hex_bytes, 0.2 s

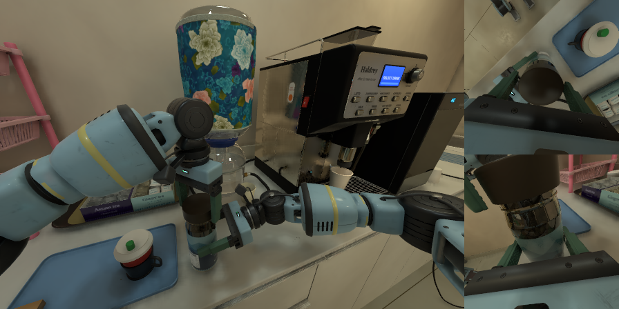R -79 345 289, -94 22 -28, -28 0 96, 75. L -78 252 289, 0 100 -1, -85 0 52, 90. Base. Head -17 22. Camera 433, 0 38 93, 100 0 0

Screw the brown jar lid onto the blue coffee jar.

80080080080080080069B7E38037F78037FC51C2F2800800800800800
